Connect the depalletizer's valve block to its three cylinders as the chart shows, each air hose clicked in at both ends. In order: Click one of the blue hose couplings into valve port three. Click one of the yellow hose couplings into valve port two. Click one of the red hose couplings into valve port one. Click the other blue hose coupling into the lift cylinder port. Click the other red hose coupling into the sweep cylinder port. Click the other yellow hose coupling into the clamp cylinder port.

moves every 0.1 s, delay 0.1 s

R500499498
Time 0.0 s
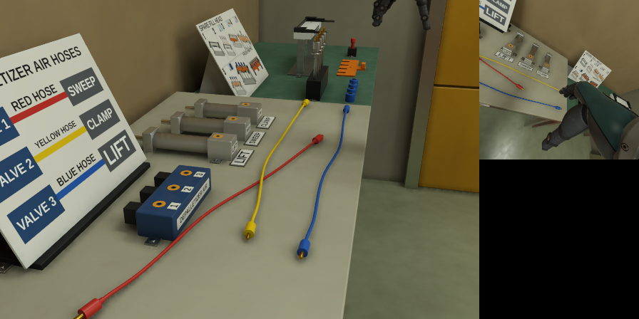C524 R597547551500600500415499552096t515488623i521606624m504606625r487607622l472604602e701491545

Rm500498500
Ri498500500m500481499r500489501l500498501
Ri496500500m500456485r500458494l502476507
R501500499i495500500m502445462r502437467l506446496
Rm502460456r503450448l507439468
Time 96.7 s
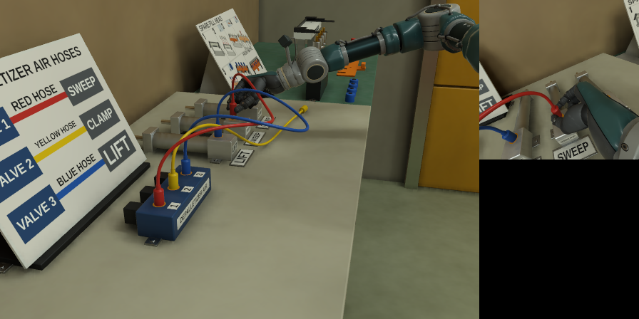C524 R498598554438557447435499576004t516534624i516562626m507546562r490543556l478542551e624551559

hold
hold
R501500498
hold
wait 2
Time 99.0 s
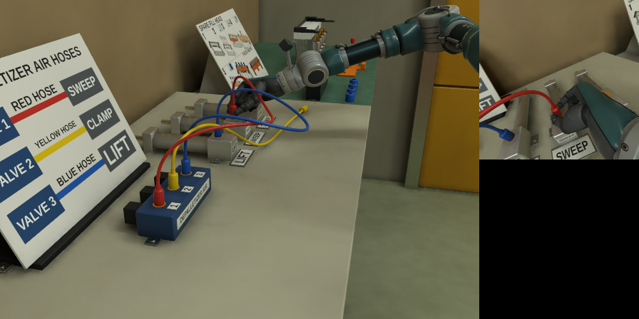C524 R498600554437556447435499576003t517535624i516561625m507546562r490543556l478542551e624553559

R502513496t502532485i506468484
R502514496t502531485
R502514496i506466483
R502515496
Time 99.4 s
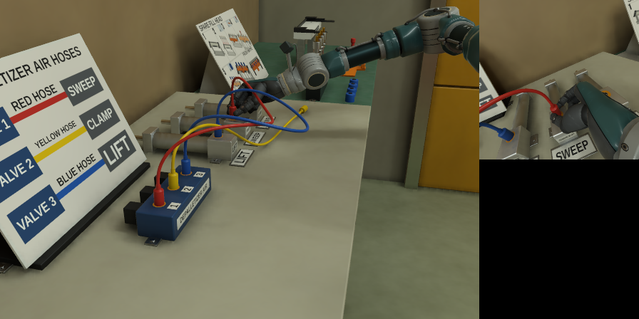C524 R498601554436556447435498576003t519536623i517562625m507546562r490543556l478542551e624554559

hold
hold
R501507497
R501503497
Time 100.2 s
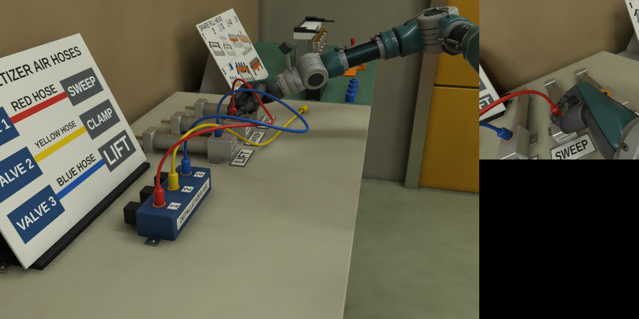C524 R498602554437557447435499576003t517536624i516561625m507546562r490543556l478542551e623553559

R501502498t500508497i501491497
R501501498t500499500i499500500
R502499499i499501500
R510492506t500499500i500502500
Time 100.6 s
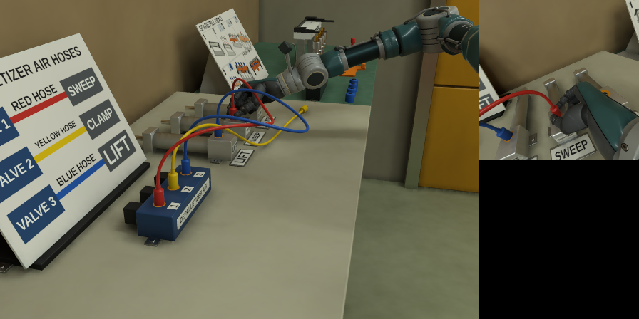C524 R498602554437557447435500576006t518533624i516563626m507546562r490543556l478542551e624553559

R520484513t500499500i500502500
R531478513503499498500t499494500i499505500m500499502r500499501l500499501
R537478507507498494500t498491500i499507500m500498506r500499502
R539479501511497491500i499505500m500498507r500499505l501498505
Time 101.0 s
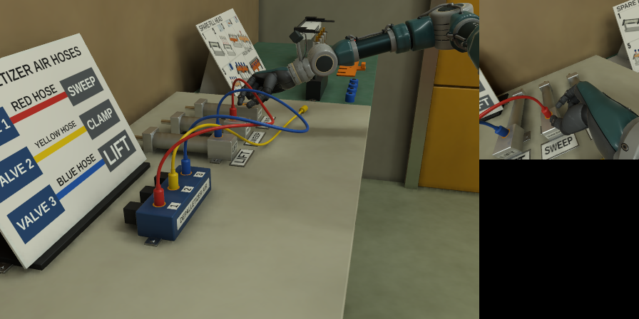C524 R510595560440562449434499575013t517528624i515568626m507544565r490542557l478541552e636551558

R537482498514496490500m499499507r500499504l500499504
R532487500515496489500t499498501m499500506r500499506
R526491505515496488500r500499505l501499503
R518495510515496488500t499499500r500499505l501499503
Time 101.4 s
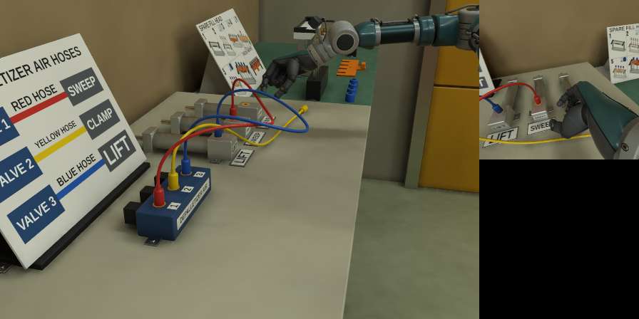C524 R524590562454580461430494571019t516523625i515571626m506543573r490540563l478540556e647552556

R513498514515496488500m500500502r500500502
R510500515515496488500r500500501l500500502
R510499515515496489500
R510499515515496489500
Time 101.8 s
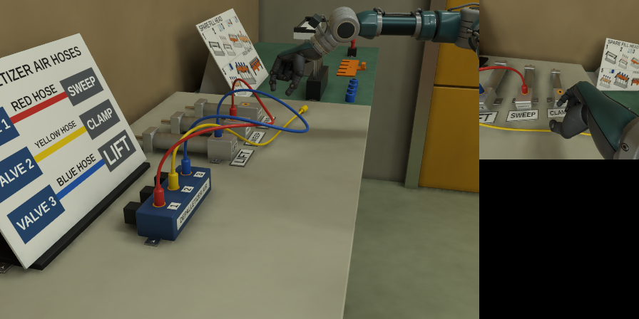C524 R530590569470593478425492565019t515523624i515571626m506543574r490540566l479539559e646551557

R510500515515496489500
R510501516515496488500
R510501516515497488500
R510500515515497489500
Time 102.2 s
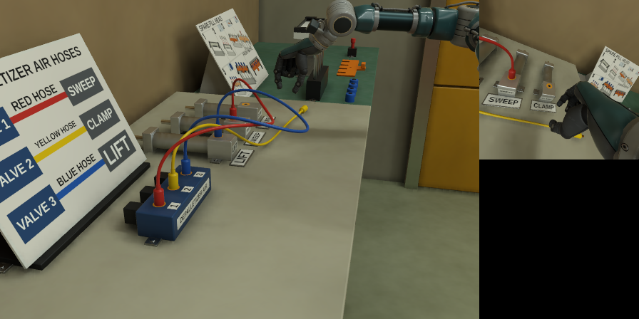C524 R534591577488599498420491560019t515523624i515571626m506543574r490540566l479539559e643551557

R511500515515496489500
R511501515515496489500
R510502515516496489500
R510502515516496488500
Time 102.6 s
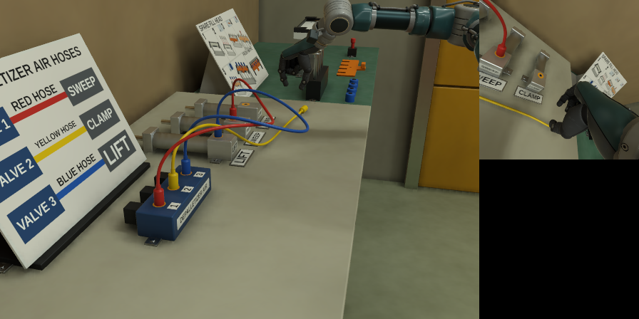C524 R539591585503598519416492553019t515523624i515571626m506543574r490540566l479539559e641550557

R511502515515496488500
R511502515515497489500
R511503515515497489500
R510508514515496489500
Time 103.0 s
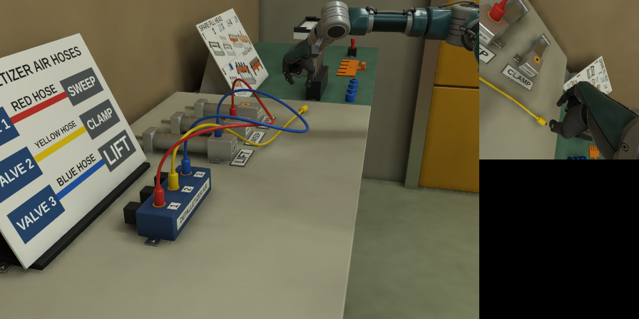C524 R544592593518590540412496548019t515523624i515571626m506543574r490540566l479539559e640550558

R510515513514496490500
R508525510510497492500
R506531506507499495500
R503529503504499497500
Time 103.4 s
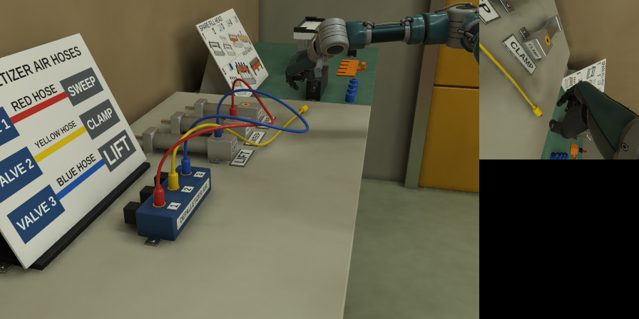C524 R548602599526580554410500544019t515523624i515571626m506543574r490540566l479539559e639551558

R501521500
R501511499
hold
hold
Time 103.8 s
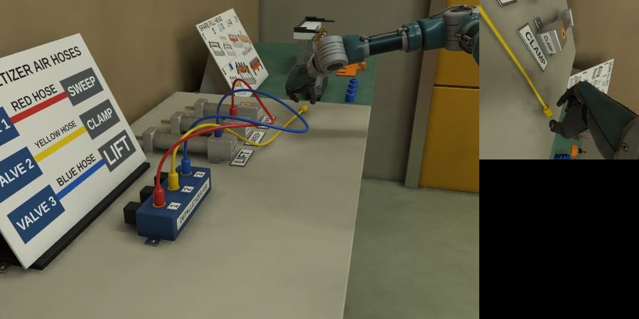C524 R548608599527579556410500543019t515523624i515571626m506543574r490540566l479539559e638552558

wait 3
R501498500
hold
hold
R500499499
hold
R500500499
R501506500
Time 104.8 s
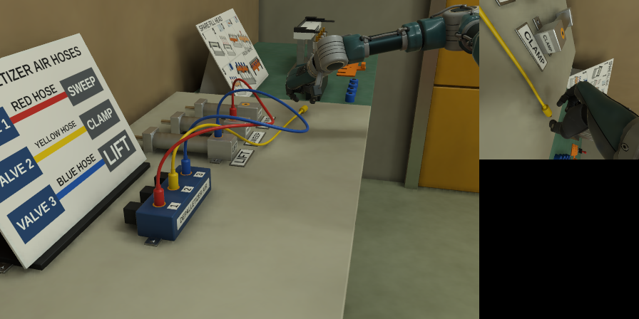C524 R548608599527579555410500543019t515523624i515571626m506543574r490540566l479539559e638552558

R502511501500501500500
R502513502
R501512501
R501511500
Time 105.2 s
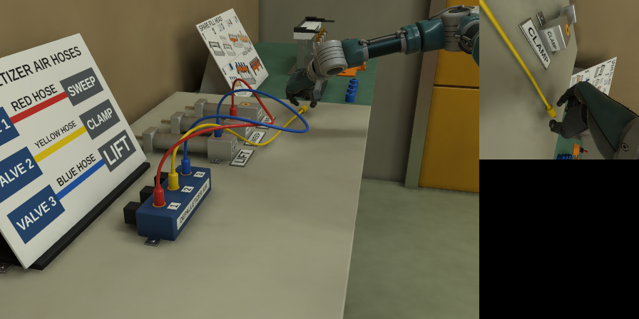C524 R548612601527579555410500544019t515523624i515571626m506543574r490540566l479539559e637552558

R502510499
R501506499
hold
R501503500
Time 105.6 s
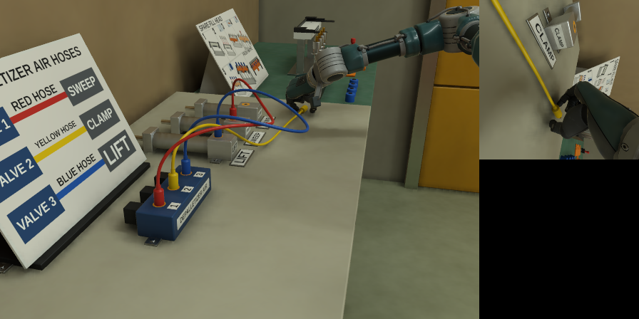C524 R548615601527579555410500544019t515523624i514571625m506543574r490540566l479539559e637553558

hold
Rt501502500i501497500
R502501499t501504500i501495500
R502499499
Rt501504500i501494500
Rt500503501i501493500
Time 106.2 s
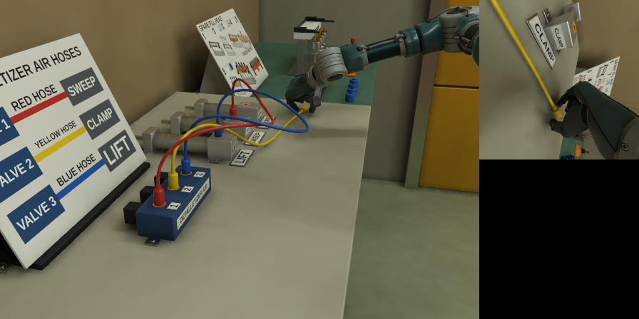C524 R548615601527579555410500544014t515526624i515568626m506543574r490540566l479539559e637553558

Rt500503501i501493500
Rt500504500i501492499
Rt500506499i501492499
Rt500506500i501493500
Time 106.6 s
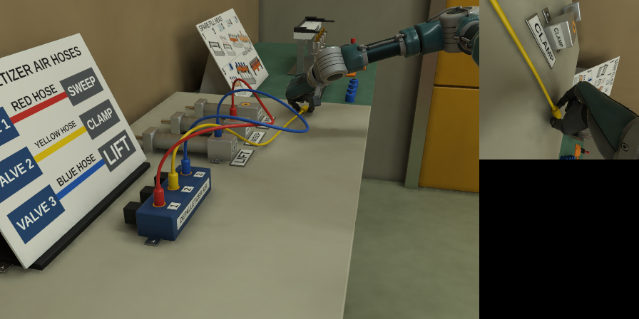C524 R548615601527579555410500544007t515530625i515562626m506543574r490540566l479539559e637553558

Rt500505498i501494498
R501500499t501516494i503483493m500500497r500500498l500501498
R501498499t503526489i505474487r500500497l501500497
R501494499t503529488i505472486m500500497l501500497
